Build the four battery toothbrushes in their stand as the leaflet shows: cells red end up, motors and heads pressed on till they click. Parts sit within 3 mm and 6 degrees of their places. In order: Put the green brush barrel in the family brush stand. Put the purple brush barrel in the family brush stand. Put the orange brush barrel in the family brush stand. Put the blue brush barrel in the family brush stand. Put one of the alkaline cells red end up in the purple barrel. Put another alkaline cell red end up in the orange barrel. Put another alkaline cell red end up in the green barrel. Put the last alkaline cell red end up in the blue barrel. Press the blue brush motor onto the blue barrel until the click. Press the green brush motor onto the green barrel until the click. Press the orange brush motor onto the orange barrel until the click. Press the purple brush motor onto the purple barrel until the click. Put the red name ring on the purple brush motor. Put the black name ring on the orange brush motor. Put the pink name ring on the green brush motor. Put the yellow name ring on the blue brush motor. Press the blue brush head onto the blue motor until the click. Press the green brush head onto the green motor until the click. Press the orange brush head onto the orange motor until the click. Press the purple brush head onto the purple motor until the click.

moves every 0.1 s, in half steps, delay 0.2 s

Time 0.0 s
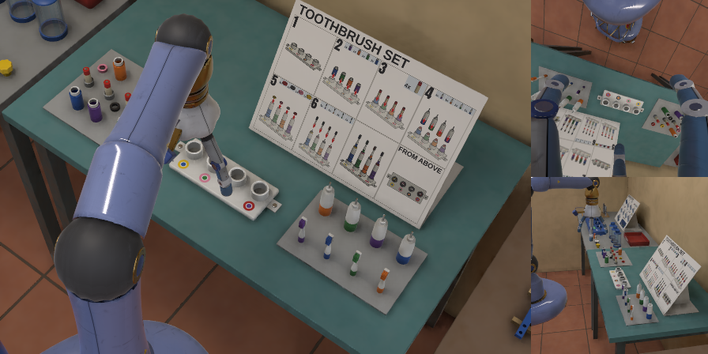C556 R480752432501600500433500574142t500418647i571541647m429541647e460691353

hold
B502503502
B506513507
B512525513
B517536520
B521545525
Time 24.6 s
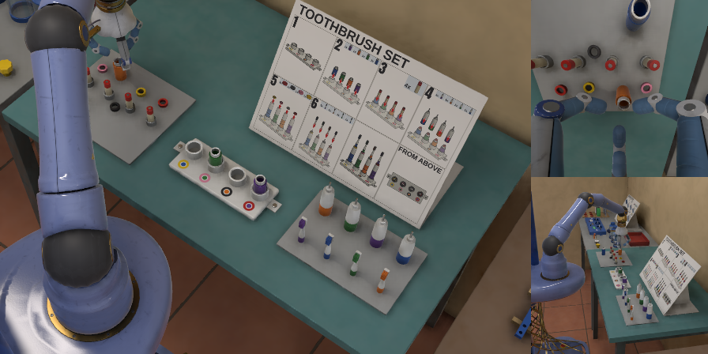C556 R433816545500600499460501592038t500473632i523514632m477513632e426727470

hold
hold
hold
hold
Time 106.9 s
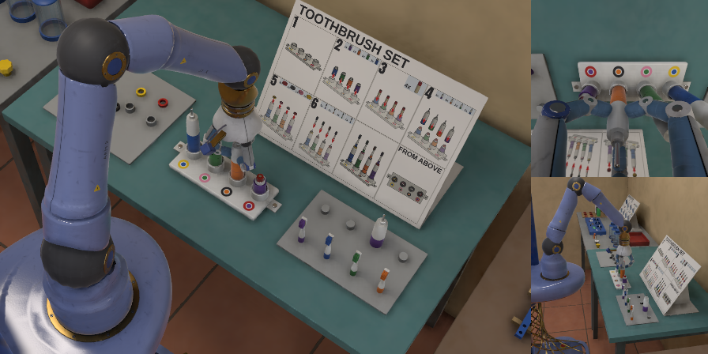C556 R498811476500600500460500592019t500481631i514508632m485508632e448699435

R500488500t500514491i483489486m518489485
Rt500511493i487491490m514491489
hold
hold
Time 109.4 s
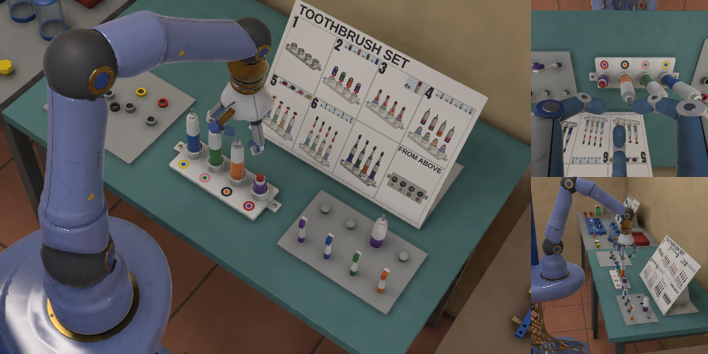C556 R505792472500600500460500592038t500473632i523513632m476513633e448696427

R597500449
R597504451
R595506451
R595510449e560532521
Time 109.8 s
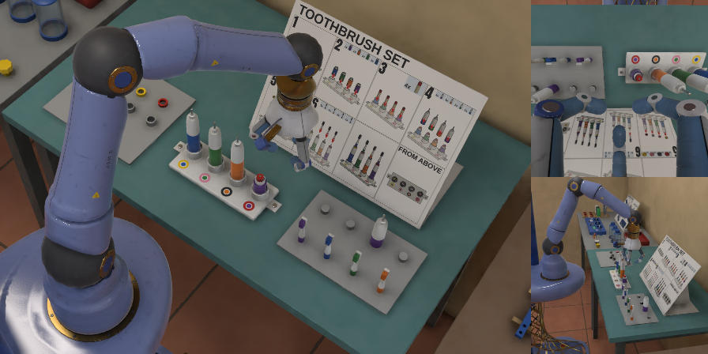C556 R526791461499600500460500592038t500473632i523513632m476513633e459700432

R595514449e564536517
R597518449e570542509
R595522449e574546503
R586530455502500498500e570546499
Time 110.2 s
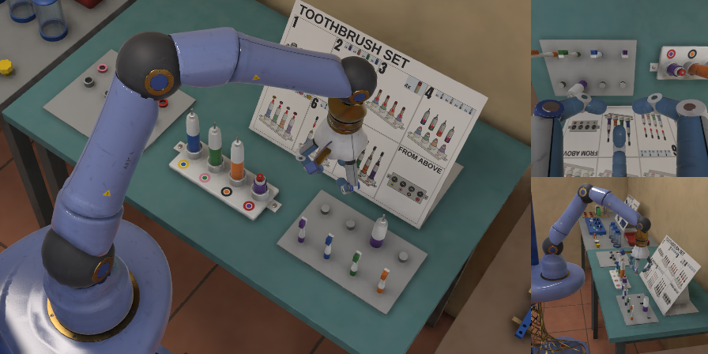C556 R547794450499600499460500592038t500473632i523513632m476513633e473708436

R574538463
R550540473
R524540488
R506528498
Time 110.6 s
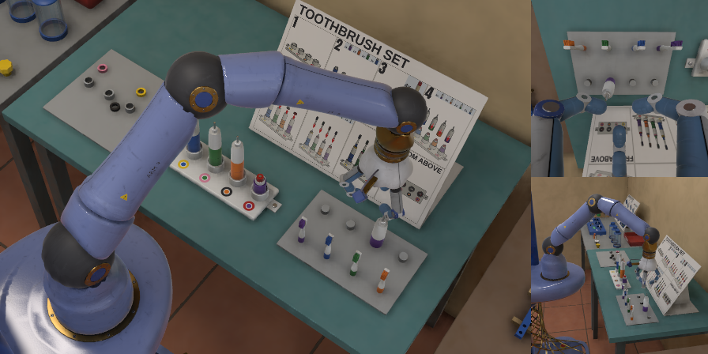C556 R564800441499600500460500592038t500473632i523513632m476513633e487718435

hold
R500502502
hold
hold
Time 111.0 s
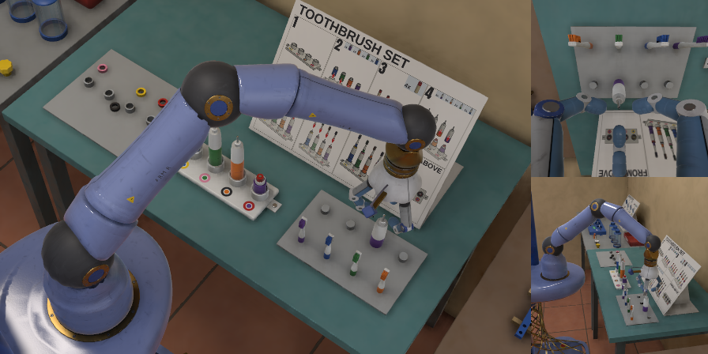C556 R566805440500600500460500592038t500473632i523513632m476513633e489719435

hold
R500516498
R500536496
R500560498
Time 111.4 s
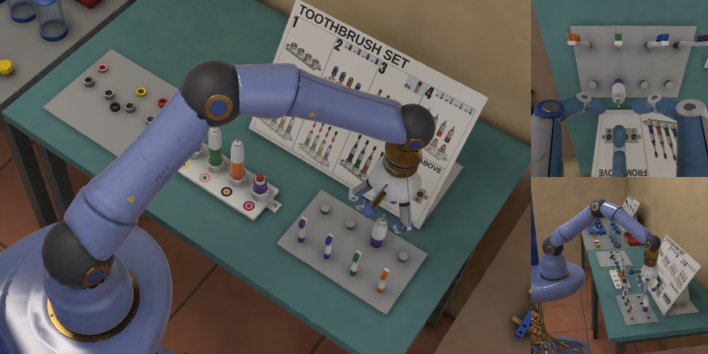C556 R566806440500600500460500592038t500473632i523513632m476513633e489719436

R500572500t500503500i498499500m503499500
R500564500t500506500i496498500m504498500
R498546498i496498500m504498500
R498522500i496498500m504497500
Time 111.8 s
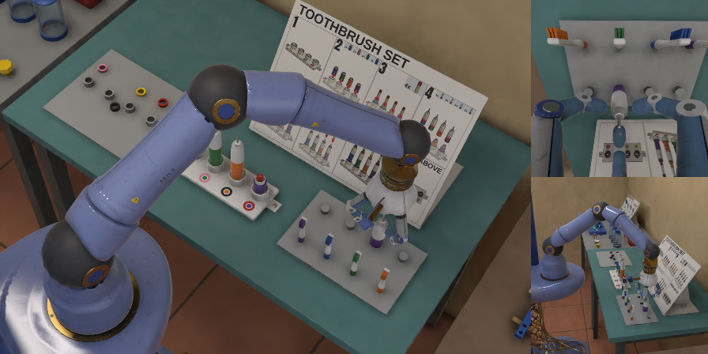C556 R566819440499600500460500592035t500475632i523513632m478513633e492724437

R500508500t500502500i496498500m504497500
Rt500502500i496498500m504498500
Rt500503500i496498500m505498500
Rt500503500i496498500m505498500
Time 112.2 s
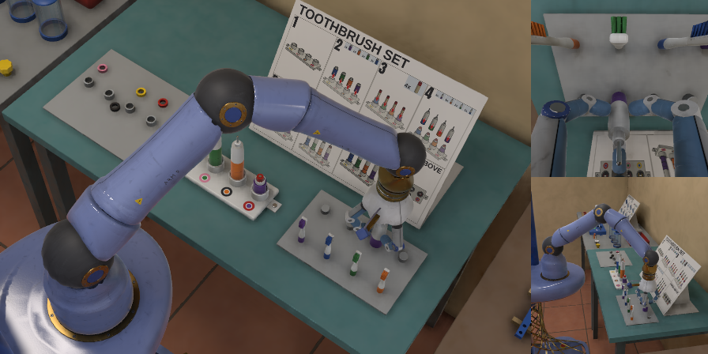C556 R566823440500600500460500592025t500480632i518510632m482510633e493725437

Rt500499500i499499499m501499499
Rt500505497i491495494m509495494
Rt500511492i484491487m516491486
Rt500515489i480489483m521489482
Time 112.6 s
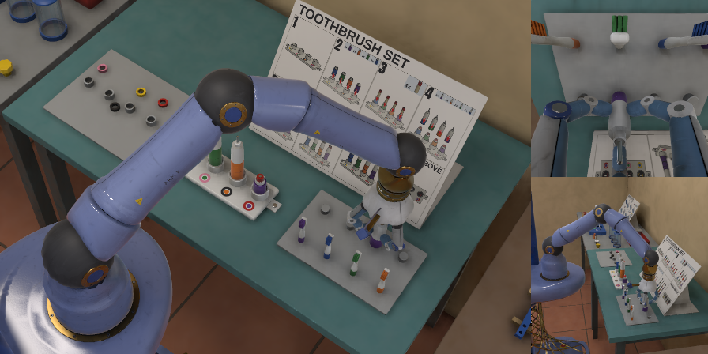C556 R566823440500600500460500592021t500480633i516509633m484509633e493725437

R500498500t500515490m520489483
R500490500
R500480500
R498468500
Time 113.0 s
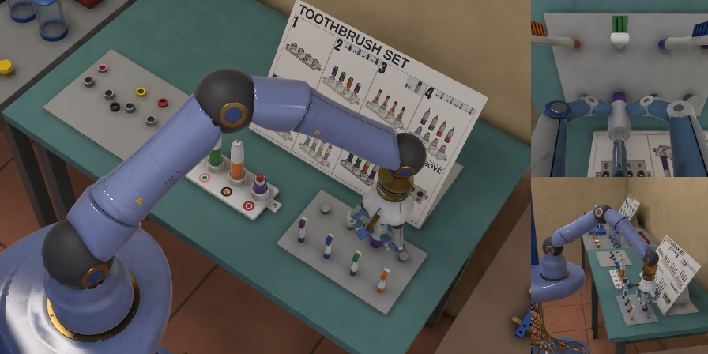C556 R566823440500600500460500592019t500482632i515509632m485508632e493725437

R498462500e488488502
R500474500
hold
hold
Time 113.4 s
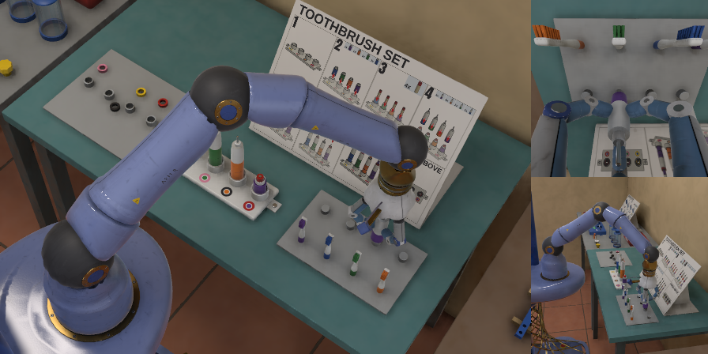C556 R566816440500600500460500592019t500482632i515509632m485508632e491723437

R500498500
R500498500
hold
R498492502
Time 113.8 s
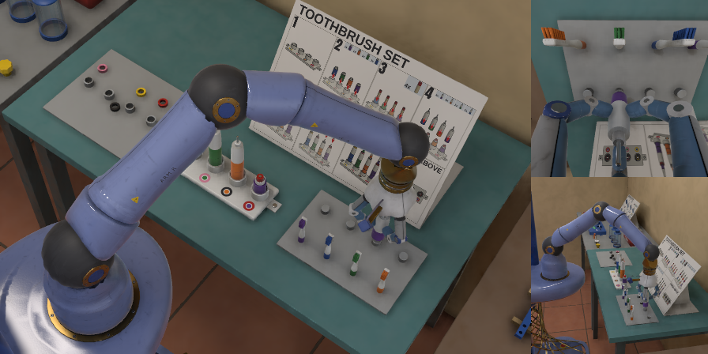C556 R566816440500600500460500592019t500482632i515509632m485508632e491723437

R492476504
R474460512
R450450525
R428450535
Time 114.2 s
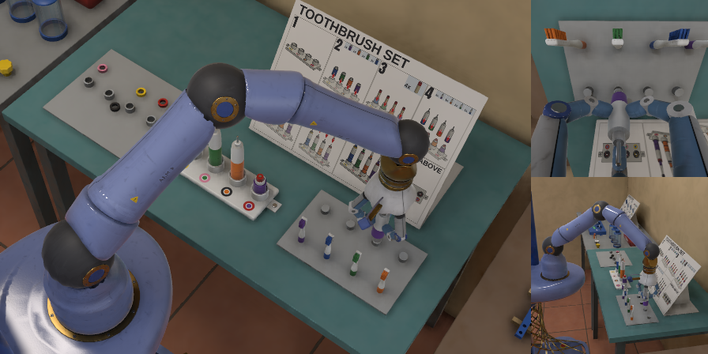C556 R565813441500600500460500592019t500482632i515509632m485508632e488719437

R414458539
R408466543
R406474545e424458499
R404480547
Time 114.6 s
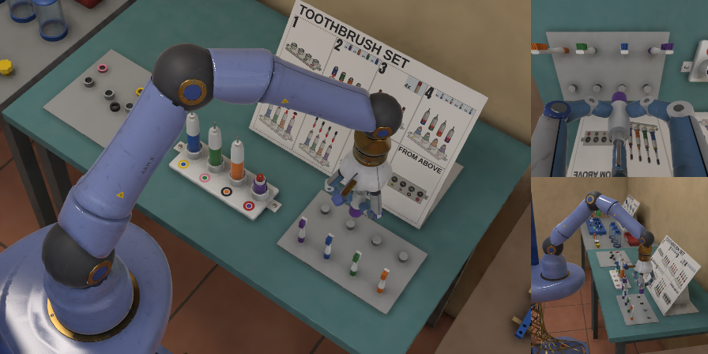C556 R549803448501600500460500592019t500482632i515509632m485508632e473708436

R402484545498500502500
R402490545
R402496545
R410504543
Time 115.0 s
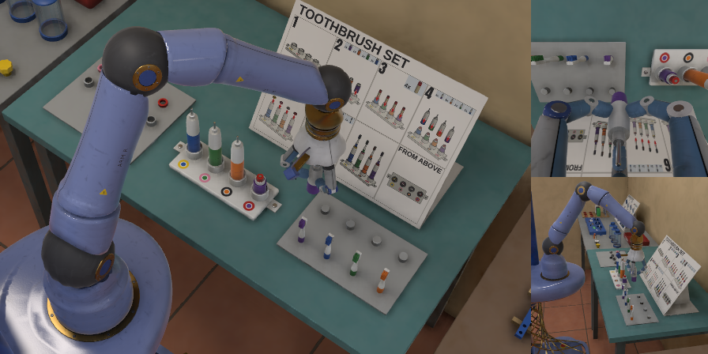C556 R529800458501600500460500592019t500482632i515509632m485508632e458700434

R424512535
R450520525
R474524512
R492520502
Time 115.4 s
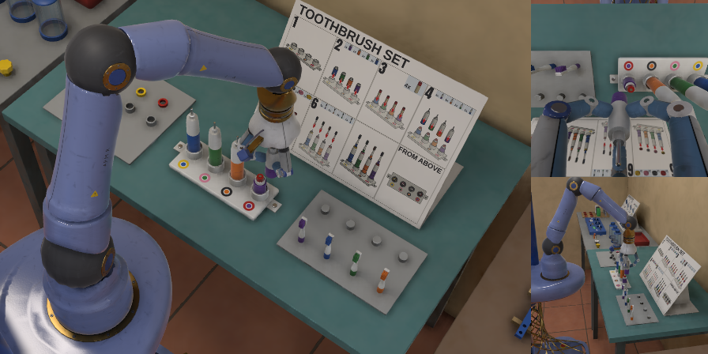C556 R511801466501600500460500592019t500482632i515509632m485508632e450698431

hold
R502502500
hold
hold
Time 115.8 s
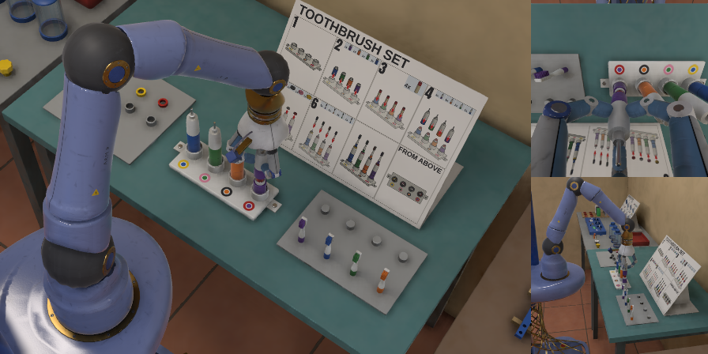C556 R509805467500600500460500592019t500482632i515509632m485508632e451698432

hold
R498506500
R498514500
R498516500
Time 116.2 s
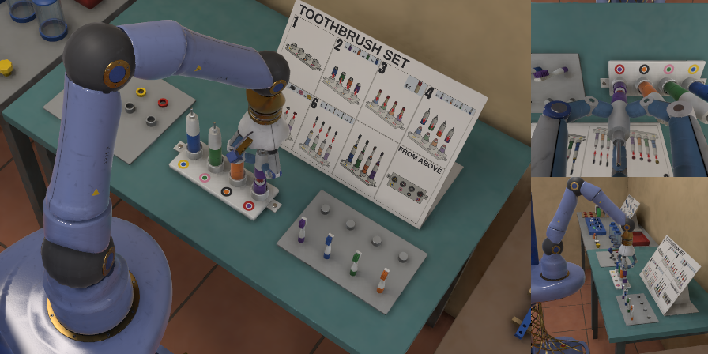C556 R509805467500600500460500592019t500482632i515509632m485508632e451698432

R498514500
R500512500
R500512500
R500512500
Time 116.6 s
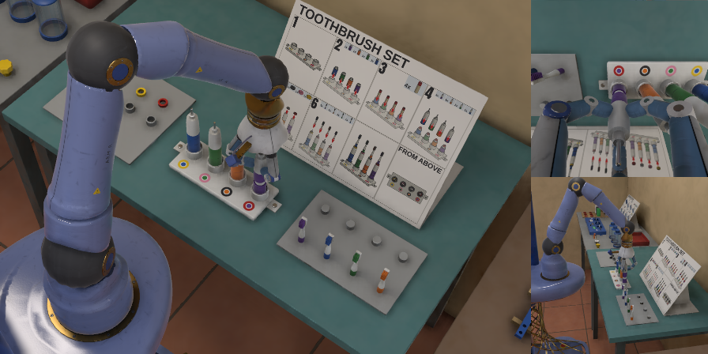C556 R509808467500600500460500592019t500482632i515509632m485508632e452699434

R500512500
R500512500m519488483
R500512500e498506512
R500512500
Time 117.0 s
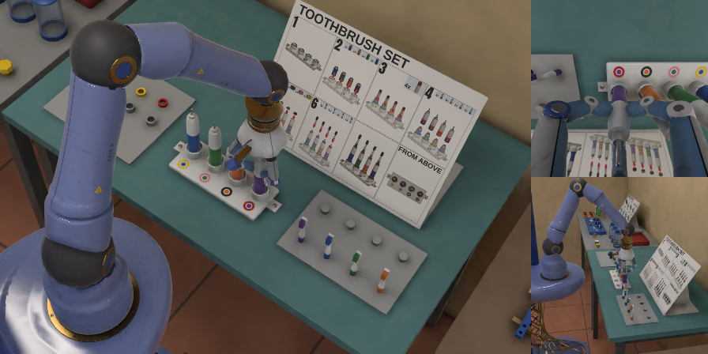C556 R509811467500600500460500592019t500482631i515509632m485509632e453700435

hold
hold
hold
R500500500
R500490500
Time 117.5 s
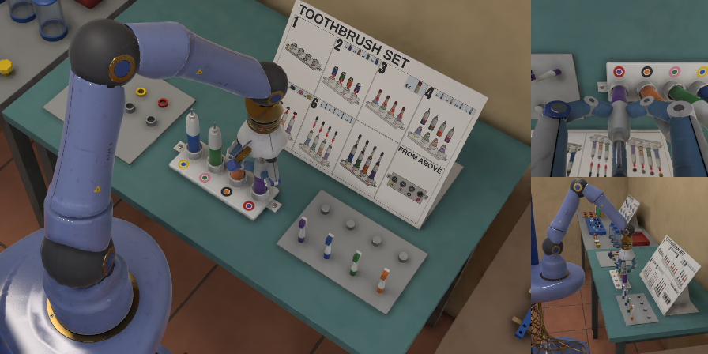C556 R509811467500600500460500592019t500482631i515509631m485509632e452700436

R500488500
hold
hold
hold
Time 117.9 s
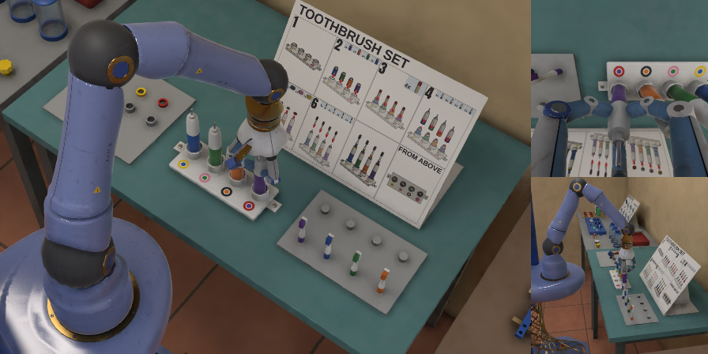C556 R509810467500600500460500592019t500482631i515509632m485508632e452700435

R500504500t500508496i489494493m511493493
R500508500t500499500i499500500m501500500
Ri501500500m499500500
Rt500498500i502501500m499501500
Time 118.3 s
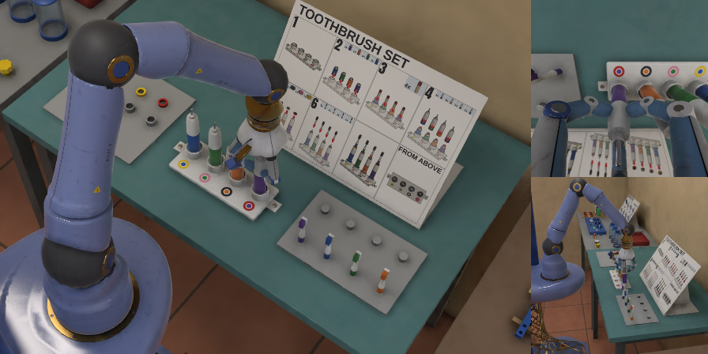C556 R509811467500600500460500592020t500481632i515509632m485508632e452700436

Rt500498499m498501499
Rt500497499i502501499m498501499
Rt500493500i506504500m493504500
Rt500495501
hold
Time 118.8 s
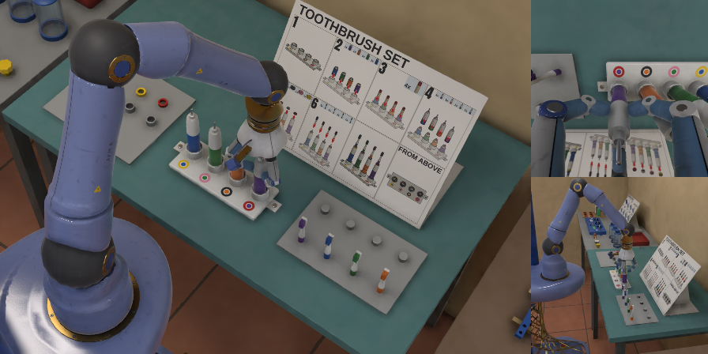C556 R509811467500600500460500592029t500476631i519511632m481510632e452700436

hold
R500484500
R500462500i501500500
R500438500
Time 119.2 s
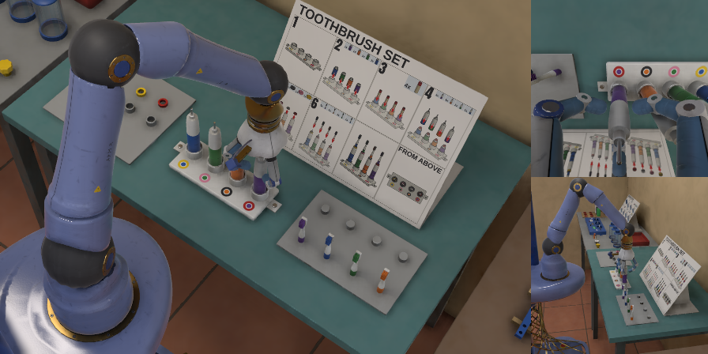C556 R509810467500600500460500592037t500473632i523514632m477513633e452700435

R498426500
R498436502
R492454508t500502500i498499500m502499500
R476470528t500503499i496498498m504498498
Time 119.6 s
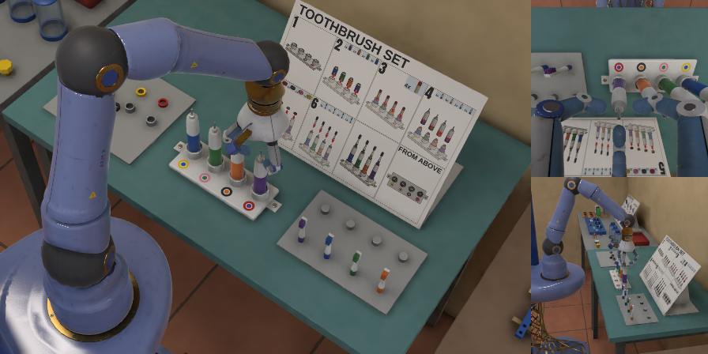C556 R509796467500600500460500592038t500473632i524514632m476513633e448696428

R458482548t500502500i498499500m502499500
R445492567t500503499i496498498m504498498
R433498577t500506498i492495496m509495496
R431504581t500499500i499499500m502499500
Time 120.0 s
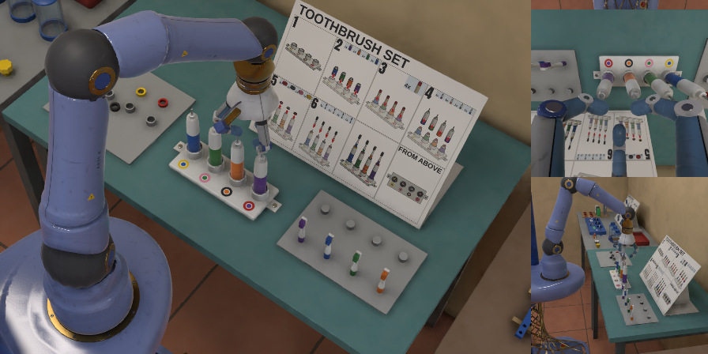C556 R501791476500600500460500592031t500476632i520512632m479512632e445696428

R429508581t500497501i503502502m497502502
R429512581t500496502i505503503e476514540
R431514579t500499501
R431518581
